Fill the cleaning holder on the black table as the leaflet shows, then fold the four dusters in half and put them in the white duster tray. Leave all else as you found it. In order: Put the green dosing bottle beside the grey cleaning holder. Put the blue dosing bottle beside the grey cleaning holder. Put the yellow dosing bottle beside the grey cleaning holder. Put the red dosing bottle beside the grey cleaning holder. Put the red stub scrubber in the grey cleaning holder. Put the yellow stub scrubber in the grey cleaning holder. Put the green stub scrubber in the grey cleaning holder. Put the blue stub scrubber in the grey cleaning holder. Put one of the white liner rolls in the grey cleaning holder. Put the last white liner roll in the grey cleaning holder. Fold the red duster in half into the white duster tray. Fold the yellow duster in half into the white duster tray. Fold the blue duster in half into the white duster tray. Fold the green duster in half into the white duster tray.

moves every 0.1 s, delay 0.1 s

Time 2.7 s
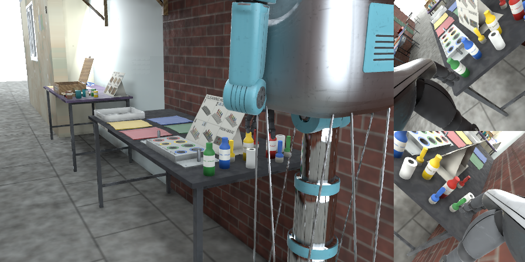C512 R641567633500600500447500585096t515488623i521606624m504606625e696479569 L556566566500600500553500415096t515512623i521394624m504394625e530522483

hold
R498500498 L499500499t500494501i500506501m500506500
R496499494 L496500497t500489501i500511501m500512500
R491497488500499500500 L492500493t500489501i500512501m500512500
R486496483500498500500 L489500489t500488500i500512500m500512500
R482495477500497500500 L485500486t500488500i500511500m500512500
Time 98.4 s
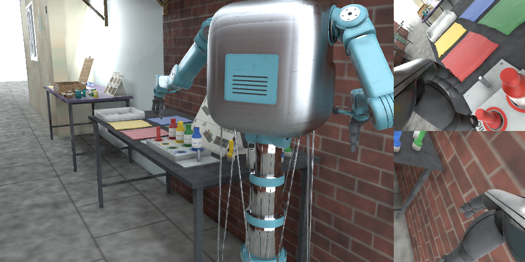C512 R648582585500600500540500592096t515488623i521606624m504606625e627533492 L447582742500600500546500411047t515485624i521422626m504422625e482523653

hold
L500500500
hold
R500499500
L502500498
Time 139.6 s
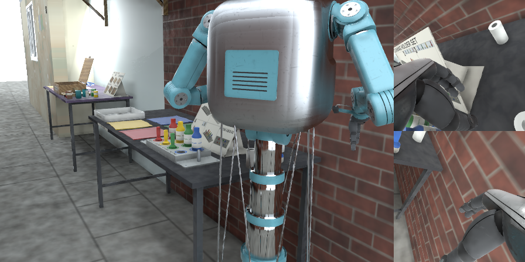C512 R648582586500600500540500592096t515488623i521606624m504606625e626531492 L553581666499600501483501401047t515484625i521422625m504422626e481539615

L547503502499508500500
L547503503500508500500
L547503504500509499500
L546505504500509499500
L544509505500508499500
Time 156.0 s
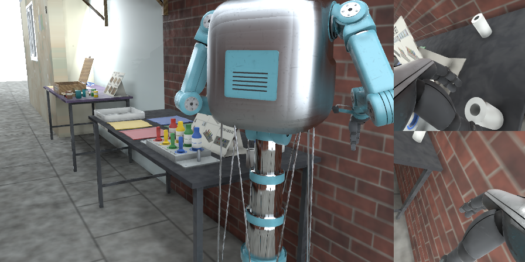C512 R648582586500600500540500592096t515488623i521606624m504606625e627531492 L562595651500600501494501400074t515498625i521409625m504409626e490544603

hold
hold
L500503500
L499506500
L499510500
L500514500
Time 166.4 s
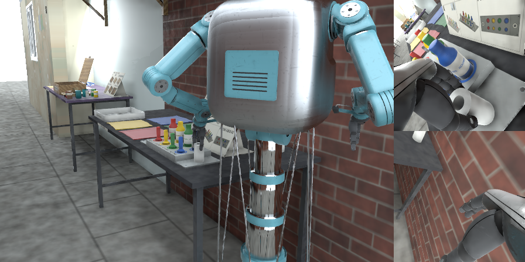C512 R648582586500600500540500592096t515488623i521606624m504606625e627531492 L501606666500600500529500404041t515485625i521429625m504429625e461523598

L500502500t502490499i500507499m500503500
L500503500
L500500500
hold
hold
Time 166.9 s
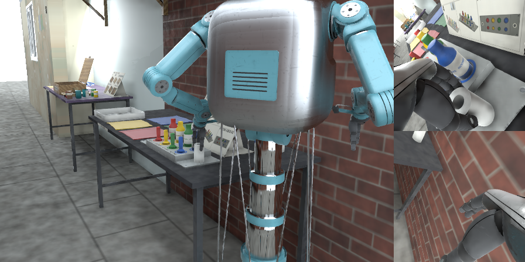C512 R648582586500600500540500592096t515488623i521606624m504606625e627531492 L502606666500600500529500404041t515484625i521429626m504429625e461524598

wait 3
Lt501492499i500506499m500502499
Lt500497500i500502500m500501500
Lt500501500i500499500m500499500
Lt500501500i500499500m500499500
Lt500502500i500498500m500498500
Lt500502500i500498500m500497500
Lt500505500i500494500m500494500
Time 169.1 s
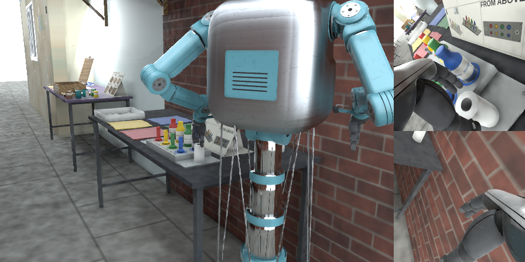C512 R648582586500600500540500592096t515488623i521606624m504606625e627531492 L502599666500600500529500404064t515493625i521414626m504414626e459521597

L523472499500505500500t500504500i500496500m500496500e497497510
L535483499499508500500t500505500i500495500m500494500
L544493499499509500500
L547498500500510500500
L547498500500510500500
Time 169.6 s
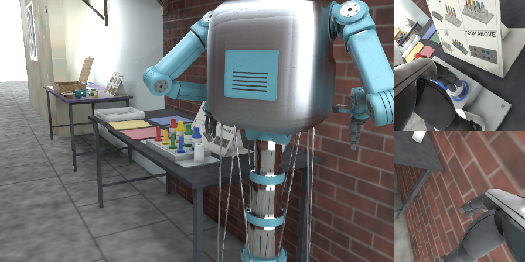C512 R648582586500600500540500592096t515488623i521606624m504606625e627531492 L519589665500600500518500402074t515498625i521409626m504408626e461523602

L547499500500510499500
L547499501500510499500e526521516
L547499503500510499500e527520519
L546499506500510499500
L546499510500508500500
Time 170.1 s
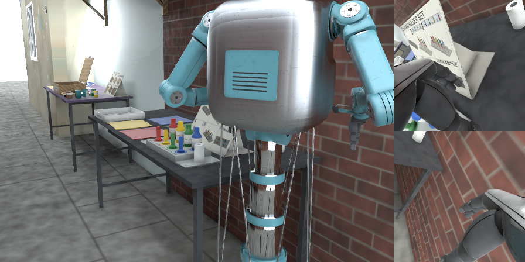C512 R648582586500600500540500592096t515488623i521606624m504606625e627531492 L544589666500600500499500400074t515498625i521409626m504408626e475536610

L545499514500506500500
L544499518499506499500
L542499520499505499500
L541499521500505500500
L541500522501505500500
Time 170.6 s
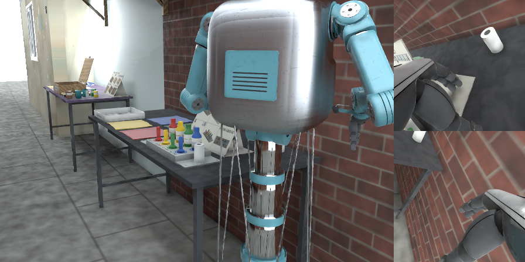C512 R648582586500600500540500592096t515488623i521606624m504606625e627531492 L568588675500600499487499401074t515498625i521409626m504408626e496544620

L541500523500505499500e536499523
L540500524500505499500e535496524
L538500527500504499500
L536500529500504499500
L534500533501504499500e531487528
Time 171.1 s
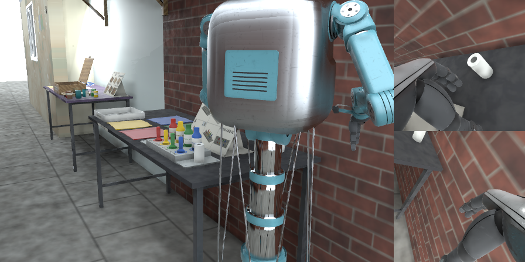C512 R648582586500600500540500592096t515488623i521606624m504606625e627531492 L590589689500600499479499402074t515498625i521409626m504408626e516544632

L530501536501503500500e529482532
L526502539500502500500e530480528
L524502539500502499500e532479523
L521502534
L517501529501501499500
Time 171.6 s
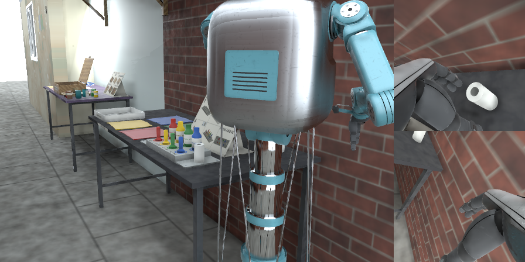C512 R648581586500600500540500592096t515488623i521606624m504606625e627531492 L605589709500600500474499404074t515498625i521409626m504408626e534534647

L512501521
L507501513500501500500
L503501507
hold
hold
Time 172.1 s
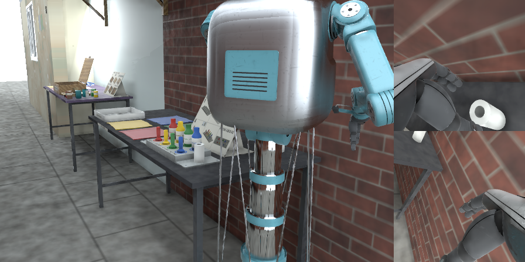C512 R648582586500600500540500592096t515488623i521606624m504606625e627531492 L610590717500600499472499404074t515498625i521409626m504408626e545526652

hold
R500502500 L500502500
R500509500e499509500 L500509500e501513495
R500517500e498518501 L500518500e503525492
R500523500e498522501 L499525499e503529492
R500526500e498521501 L501526500e505526493
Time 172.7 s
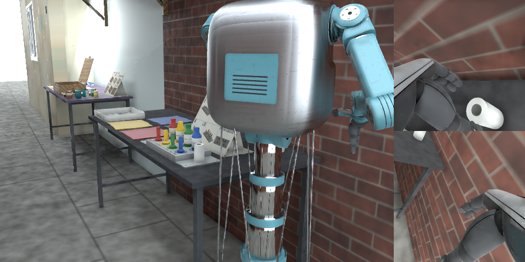C512 R648586585500600500540500592096t515488623i521606624m504606625e626535492 L610594717500600499472499404074t515498625i521409626m504408626e546532650

R500526500e498521501 L500526500e505525494
R500522500e498520501 L500522500e503525495
R500518500e499519500 L500517501e502526495
R499511500e500517500 L500511500e502524494
Re499508500 Le502513495
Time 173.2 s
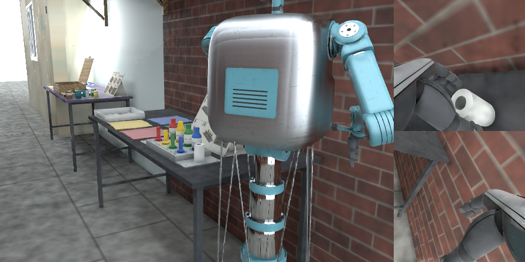C512 R648598586500600500540500592096t515488623i521606624m504606625e625546492 L610607717500600500472500404074t515498625i521409626m504408626e548546648

R500500500 L500499500
hold
hold
hold
Lt500496500i500502500m500505500
hold
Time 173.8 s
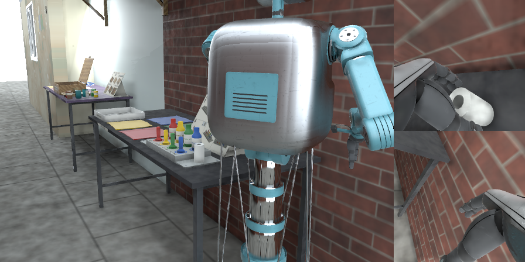C512 R648599586500600500540500592096t515488623i521606624m504606625e625548492 L610608717500600500472500404074t515498625i521409626m504408626e548549646

Lm500505500
Lt500496500i500502500m500505500
Lm500505500
Lt500497500i500502500m500505500
Lt500496500i500502500m500505500
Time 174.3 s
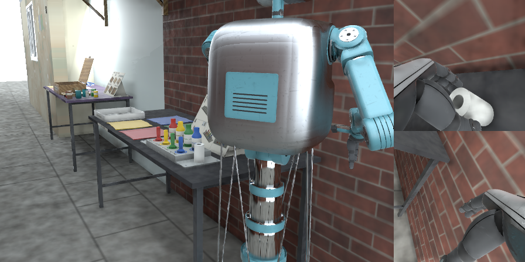C512 R648599586500600500540500592096t515488623i521606624m504606625e625548492 L610608717500600500472500404063t515492625i521412626m504416626e548549646

Lm500505500
Lt500496500i500502500m500506500
Lt500496500i500502500m500506500
Lt500496500i500502500m500506500
Lt500496500i500503500m500506500
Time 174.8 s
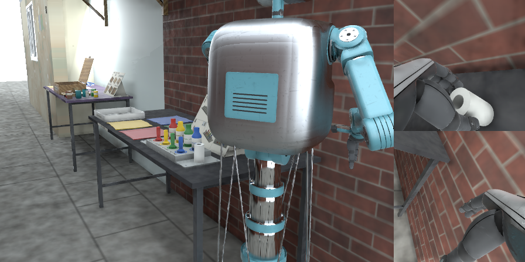C512 R648599586500600500540500592096t515488623i521606624m504606625e625548492 L610608717500600500472500404052t515487625i521415626m504424626e548549646

Lt500496500m500500499
Lt500501500i500503500
Li500503500
Li500504500
Li500504499
Li500505500
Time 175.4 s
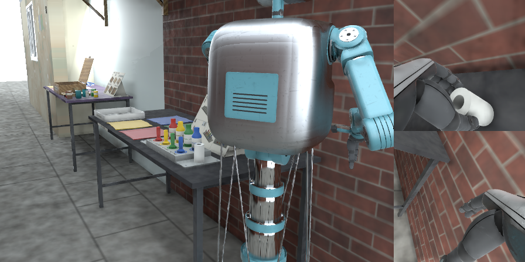C512 R648599586500600500540500592096t515488623i521606624m504606625e625548492 L610608717500600500472500404049t515486625i521420626m504425625e548549646

Li501505500
Li501505500
Li500506500
Li500506500
Li500506500
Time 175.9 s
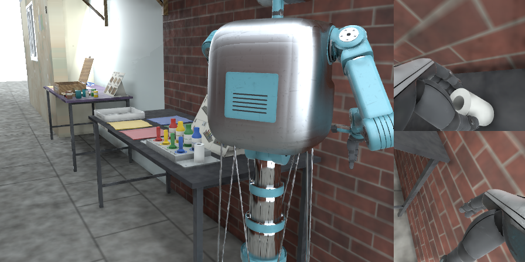C512 R648599586500600500540500592096t515488623i521606624m504606625e625548492 L610608717500600500472500404045t515487625i521428626m504425625e548549646

Lt500495499i500502499
Lt500490499i500503499m500502500
Lt501487498i499505498m500503499
Lt501489499i499507499m500503500
Lt501489499i499510498m500504500
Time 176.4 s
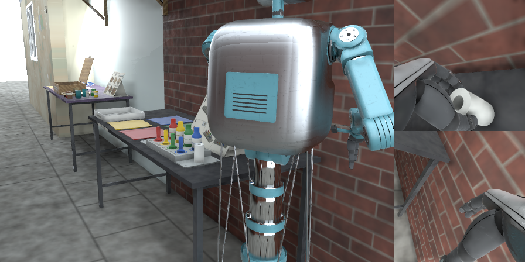C512 R648599586500600500540500592096t515488623i521606624m504606625e625548492 L610608717500600500472500404042t515484624i521428625m504426625e548549646

Lt501490499
hold
hold
R500498500 L500498500
R500492500e499493500 L500492500e502492497
R500484500e499485500 L500483500e504483495
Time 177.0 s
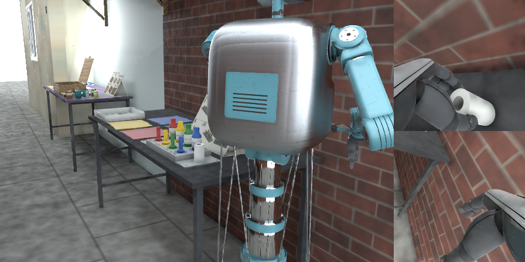C512 R648599586500600500540500592096t515488623i521606624m504606625e625548492 L610607717500600500472500404041t515484624i521429626m504427625e548549646

R500477500e499481500 L501475500e504478494
R500475499e500481500 L500474500e503479495
R500478500e500481500 L500478500e502479496
R500481500e500481500 L500481500e502479497
R500482500e500481500 L500482500e502479497
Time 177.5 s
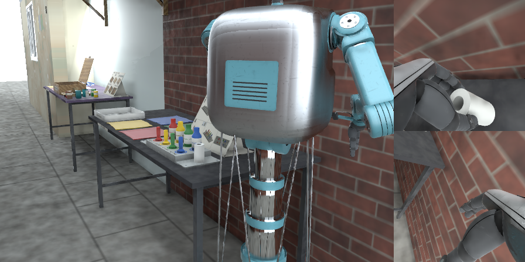C512 R648586586500600500540500592096t515488623i521606624m504606625e625539492 L610595717500600500472500404041t515484624i521429626m504427625e550538644

R500483500e499482500 L500483500e502479497
R500488500e498483501 L500488500e503479498
Re498490500 Le502488499
R500500500
hold
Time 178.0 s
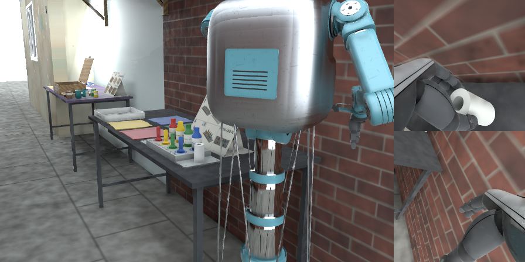C512 R648581586500600500540500592096t515488623i521606624m504606625e624531492 L610589717500600500472500404041t515484624i521429626m504427625e552528643

hold
hold
R501499499t500504501i500496501m500496500 L500497496500501500500
R503497499t500510501i500490501m500490500 L501494492500502500500
R505495498500501500500t500511501i500488501m500488500 L503490486500503500500e489509493
R506494498t500513500i500488500m500488500 L504485480500505500500e484512494
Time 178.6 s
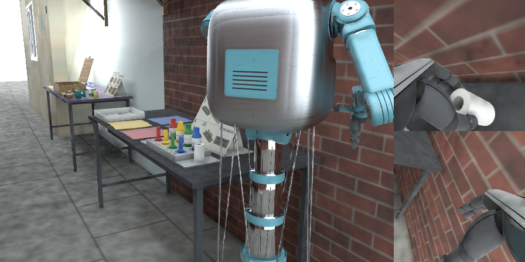C512 R648580585500600500540500592094t515492624i521601625m504602625e625531492 L610588716500600500471500404041t515484624i521429626m504427625e551530642

R507493497500501500500t500512500i500489500m500488500 L505482474500506500500e481512494
R509491496t500505500i500500499m500497500 L506480470500507500500e480510496
R510491496500501500500t500511500i500493500m500495500 L507480467500507500500e481508499
R510491496t500503500i500498500m500498500 L507482465500507500500e482506502
R510491496500501500500t500503500i500494500m500495500 L507484465499507500500e483503505
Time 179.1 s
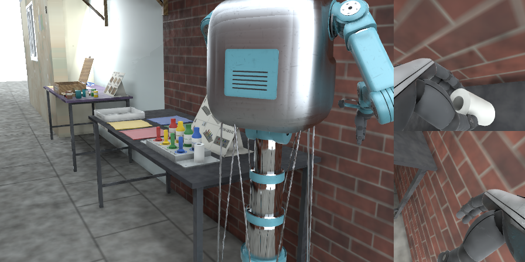C512 R653576584500600500542500591067t515507624i521589625m504589625e628529490 L613578701500600501460501408041t515484624i521429626m504428625e541535639

R510491496500502500500t500506500i500495500m500497500 L507486464499507500500e486501507
R511491496t501520497i500487499m500493499 L508489463499508500500e488499508
R510491496500501500500t500502500i500498500m500499500 L508491463499508500500e490498509
R510491496500501500500t500494500i500503500m500499500 L508492463500507500500e494498507
R510491497m500502500 L508493463500506500500e499501499
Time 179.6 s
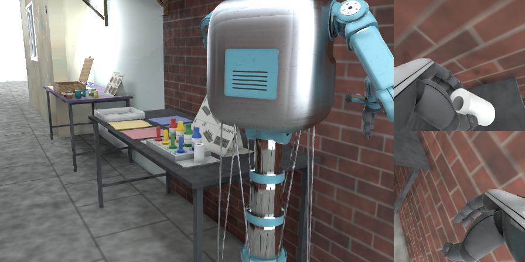C512 R658571581500600500544500590041t516523623i521576625m504581625e632526489 L617571681501600501448501415041t515484624i521429626m504428625e534536643

R510490497500501500500 L508493463499506500500
R510490496500502500500 L509492462499507500500
R510491495i500501500 L509492462500507500500
R510491496500501500500t500499500 L508493462500507501500
R510491496500501500500 L508493463500506501500
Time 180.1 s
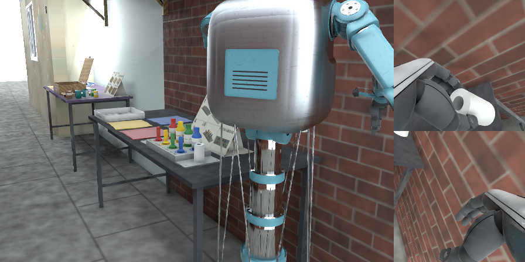C512 R664566579500600500546500589057t515511624i521582625m504583625e636524487 L622567661501600501438501422041t515484624i521429626m504428625e535538639

R510492496500501500500 L508493464500506500500
R509493496500501500500 L507494468499506500500
R507493497500501500500 L506495472499505500500
R505495498 L504496480500503500500
R504497499 L503497487500502500500
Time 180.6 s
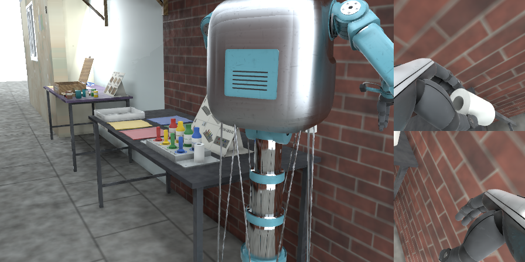C512 R669562577500600500548500588057t515511624i521583625m504583625e640521486 L626564642500600500429500429041t515484624i521429626m504428625e539539633

hold
hold
L500500500
hold
hold
Li500509498m500503498 B494501497
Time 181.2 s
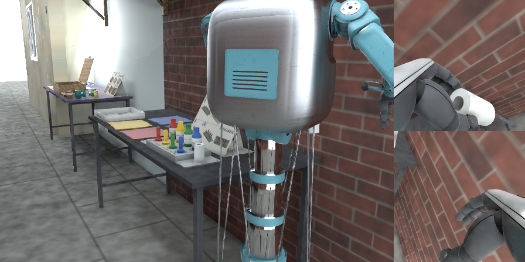C512 R670561577500600500548500588057t515511624i521583625m504583625e640520486 L627563639500600500428500430041t515484624i521429626m504428625e540540631

B484502492
B473504487
B462506483
B453508479
B446509476
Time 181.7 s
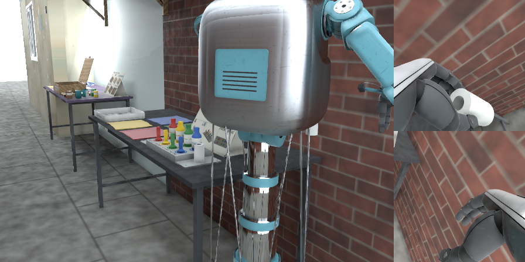C512 R661561562500600500552500586057t515511624i521583625m504583625e630520475 L620564626500600500425500434041t515484624i521429625m504428624e535540624

B442510473
B439511471
B438511471
B439511472
B442510473
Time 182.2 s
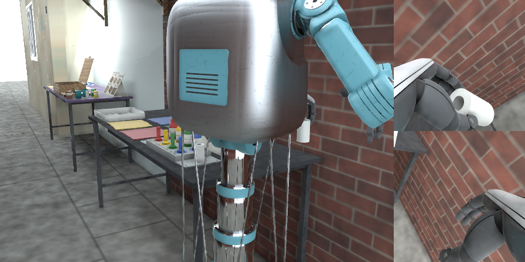C512 R635561527500600500561500579057t515511624i521583625m504583625e596520445 L602563595500600500418500442041t515484624i521429625m504428624e517540603

B447509475
B453508478
B462506482
B472504487
B483503492
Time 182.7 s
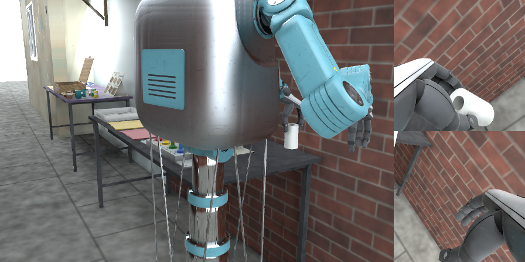C512 R612561502500600500567500574057t515511624i521583625m504583625e564520422 L585563572501600500414501449041t515484624i521429625m504428624e500540587

B493502496
B496505497
B492513494
B486524490
B480533485
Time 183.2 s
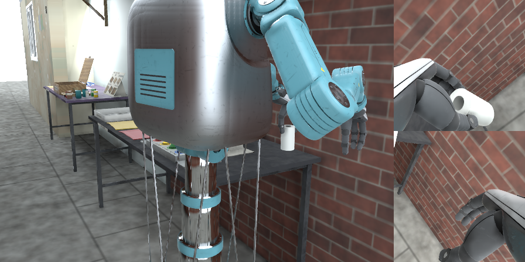C512 R606561500499600500569500572057t515511624i521583625m504583625e555520419 L581564571500600500413500451041t515484624i521429625m504428624e495540585

B475541481
B471547479
B468551477
B467553476
B468554476
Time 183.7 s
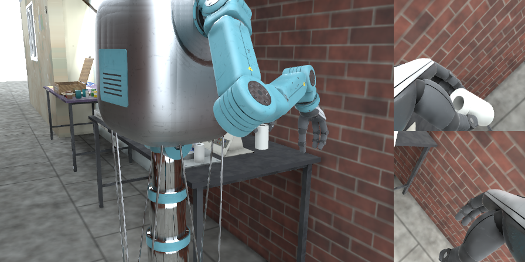C512 R576561501500600500575500567057t515511624i521583625m504583625e521520424 L556564574500600500409500458041t515484624i521429625m504428624e474540594

B469553476
B470550477
B473545479
B477539483
B481531486
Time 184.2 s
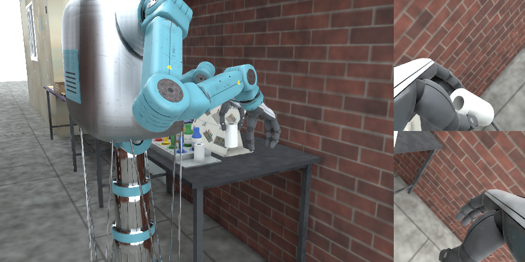C512 R543561505500600500580500560057t515511624i521583625m504583625e481520434 L529563579501600500406501467041t515484624i521429625m504428624e450540607

B486522490
B492512494
hold
B501503500
B502509501
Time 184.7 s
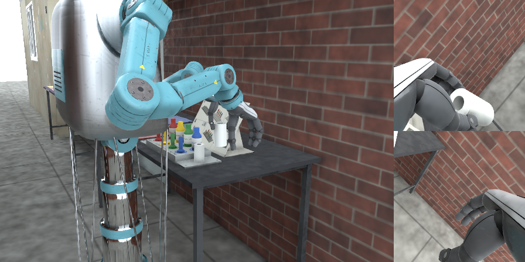C512 R533561507500600500582500558057t515511624i521583625m504583625e466520438 L522563581501600500405501469041t515484624i521429625m504428624e441540613

B502516500
B502522500
B502527500
B502532500
B503537500
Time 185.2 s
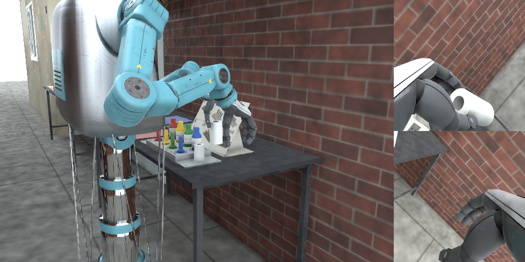C512 R529561517500600500582500558057t515511624i521583625m504583625e463520447 L517563592500600500405500469041t515484624i521429625m504428624e437540621

B504541500
B504545500
B505550500
B505554500
B505557500
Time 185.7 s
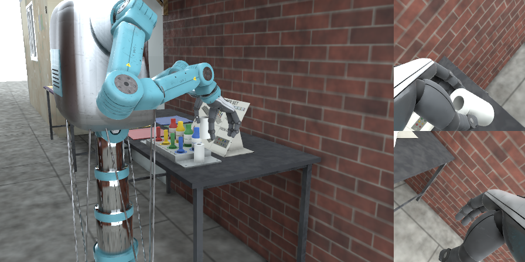C512 R518561540500600500582500558057t515511624i521583625m504583625e453520469 L507563615500600500405500469041t515484624i521429625m504428624e427540643

B506560500
B506563500
B506565500
B506567500
B507569500
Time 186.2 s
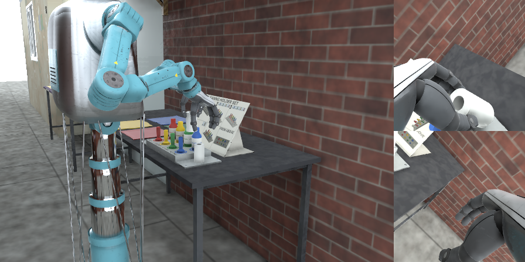C512 R503561573500600500582500558057t515511624i521583625m504583625e438520500 L492563647500600500405500469041t515484624i521429625m504428624e412540675

B507570500
B507571500
B507571500
B506571500
B506570500
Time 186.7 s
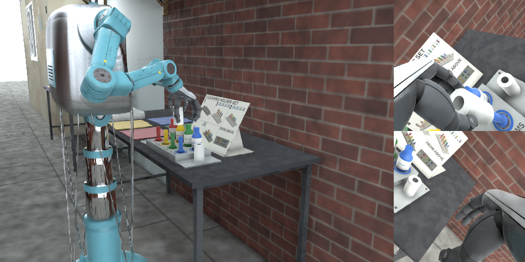C512 R487561609500600500582500558057t515511624i521583625m504583625e422520536 L475563684500600500405500469041t515484624i521429625m504428624e396540711

B507569500
B507568500
B506566500
B506563501
B506560501
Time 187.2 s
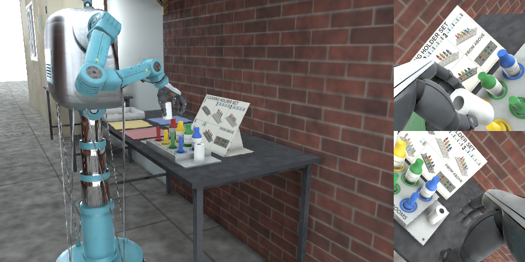C512 R471561644500600500582500558057t515511624i521583625m504583625e406520572 L459564719500600500405500469041t515484624i521429625m504428624e380540746

B505557500
B505554500
B505550500
B504546500
B504542500
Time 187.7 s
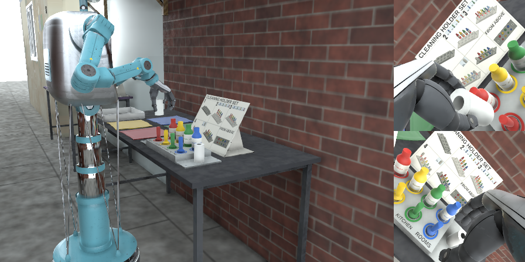C512 R458561672500600500582500558057t515511624i521583625m504583625e393520601 L446563747500600500405500469041t515484624i521429625m504428624e366540775

B504537500
B503532500
B502526500
B502521500
B502516500
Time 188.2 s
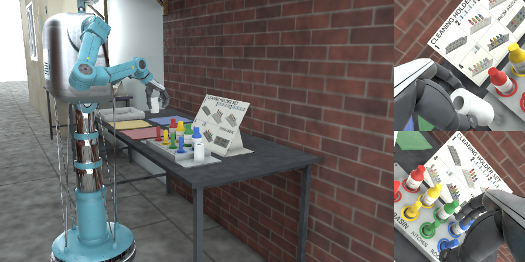C512 R450561689500600500582500558057t515511624i521583625m504583625e384520619 L438563764500600500405500469041t515484624i521429625m504428624e358540793

B501511500
hold
hold
hold
hold
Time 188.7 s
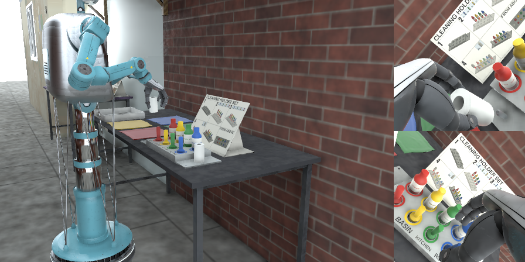C512 R448561692500600500582500558057t515511624i521583625m504583625e382520623 L437563767500600500405500469041t515484624i521429625m504428624e356540798

hold
hold
hold
hold
L501502500
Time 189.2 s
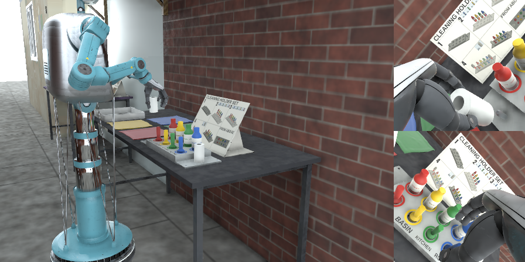C512 R449561692500600500582500558057t515511624i521583625m504583625e382520623 L437563767500600500405500469041t515484624i521429625m504428624e356540798

L503505501
L505509500
L508512500
L510516500
L510519501
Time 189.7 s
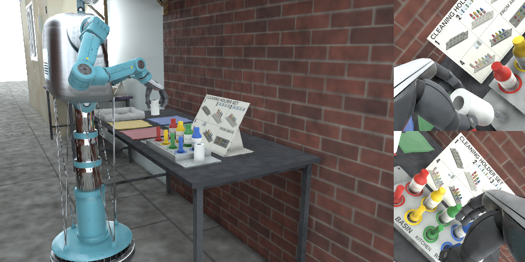C512 R449561692500600500582500558057t515511624i521583625m504583625e382520623 L440568767500600500405500469041t515484624i521429625m504428624e356539797

L509520501500499500500
L507521500
L504522500
L501522500
L500520500
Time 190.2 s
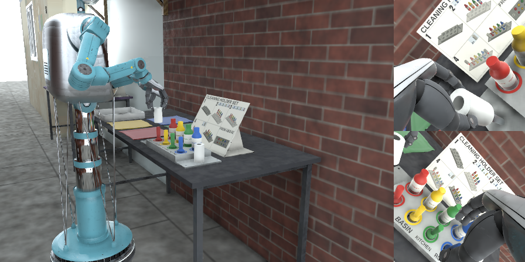C512 R449561692500600500582500558057t515511624i521583625m504583625e382520623 L444580767500600500405500468041t515484624i521429625m504428624e357540795

L500517500
L500512500
L500507500
L500503500
hold
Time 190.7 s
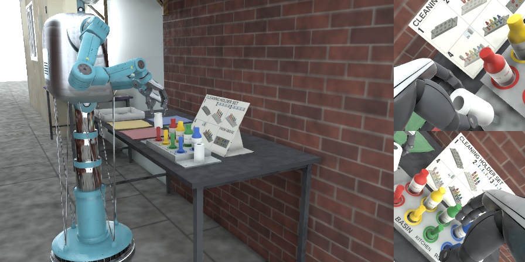C512 R449561692500600500582500558057t515511624i521583625m504583625e382520623 L443587767500600500405500468041t515484624i521429625m504428624e355540794

hold
L500500500
L500502500
L500504501
L500505501
L500506501
